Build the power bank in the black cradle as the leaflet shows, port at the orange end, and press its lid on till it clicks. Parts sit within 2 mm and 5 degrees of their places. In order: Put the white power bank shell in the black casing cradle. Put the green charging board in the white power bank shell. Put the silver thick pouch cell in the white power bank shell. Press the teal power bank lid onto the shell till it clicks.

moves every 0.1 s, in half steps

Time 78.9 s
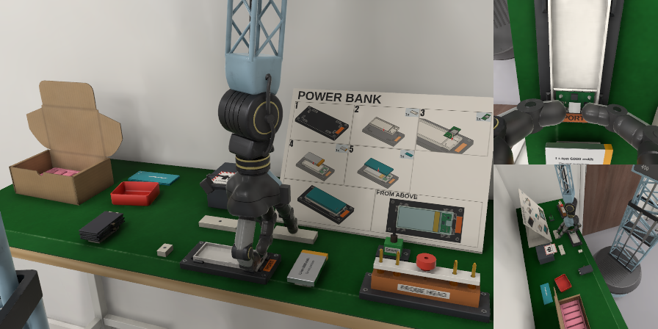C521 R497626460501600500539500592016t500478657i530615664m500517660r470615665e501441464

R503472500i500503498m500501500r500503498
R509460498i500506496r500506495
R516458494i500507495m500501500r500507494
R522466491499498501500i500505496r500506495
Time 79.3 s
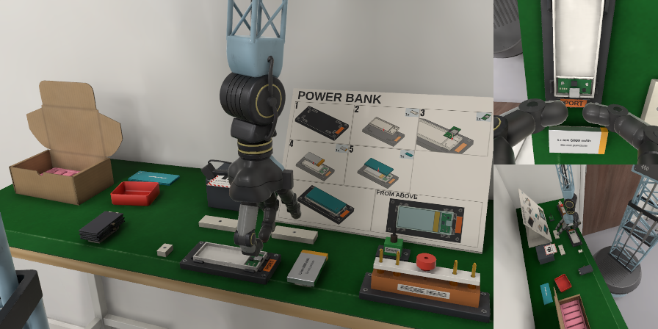C521 R500618459501600500539499592016t500479657i530622659m500518660r470621660e502434463

R524480494i500503497r500504496
R520490495r500502498
R511496498i500502498
R504498499i500504496r500505496
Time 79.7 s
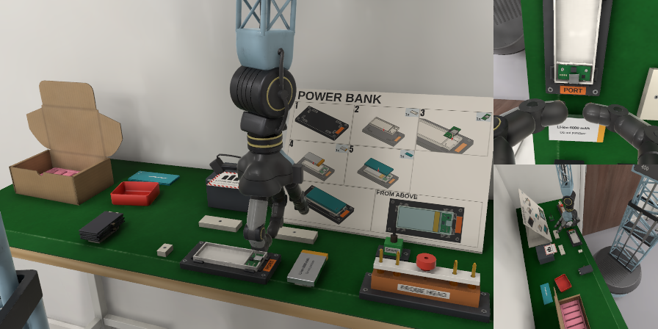C521 R503617458500600500538500593016t500479657i530622660m500518660r470620661e503431460

Rr500505496
hold
hold
Rt500498504i500502498m500503503r500498501
Rt500483515i500495504m500518514r500492507
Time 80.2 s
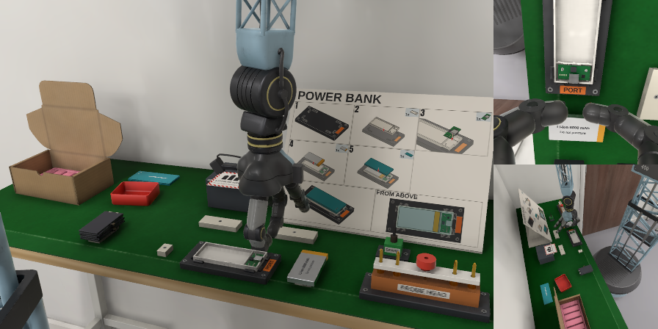C521 R503617458500600500538500593016t500479658i530622660m500519660r470623659e503431460

Rt500458522i500482513m500544521r500482513
Rt500441517i500474516m500559516r500475515
Rt500447506i500478511m500553504r500480511
Rt500463497i500489504r500484507
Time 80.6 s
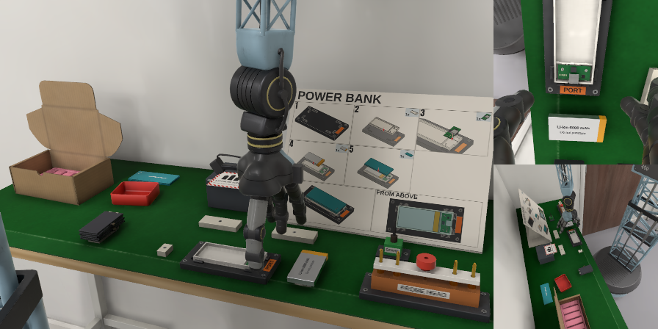C521 R503617458500600500538500593127t500426681i530595678m500576682r470599675e503431460

Rt500481495m500514496
Ri500500499
hold
R500498500500498500500t500502499i500496500m500497500r500496500
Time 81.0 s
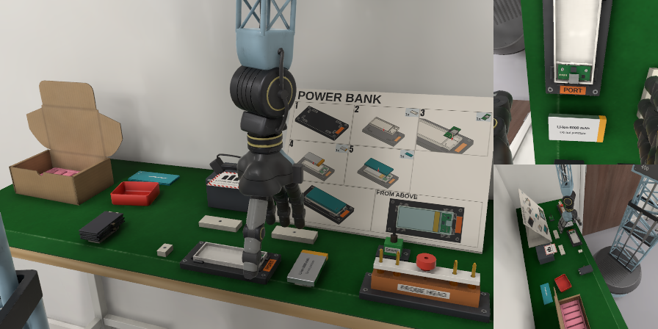C521 R503617458500600500538500593152t500408676i530591678m500590678r470591678e503431460

R500496500500492500500t500506499i500493500m500493500r500492500
R500492500500486500500t500509500i500490500m500490500r500490500
R500490500500482500500t500510500i500490500m500489500r500490500
R501488499500480500500t500510500i500490500m500489500r500490500
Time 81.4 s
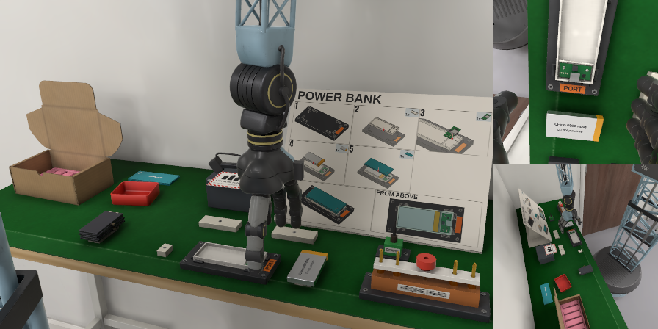C521 R503615458500600500530500595138t500417676i530580678m500579678r470580678e503430461

R501486499500478500500t500508500i500490500m500489500r500490500
R506482497500476500500t500507500i500489500m500489500r500489500
R511482498500474500500t500506500i500489500m500489500r500489500
R517486495500472500500t500506499i500489500m500489500r500489500
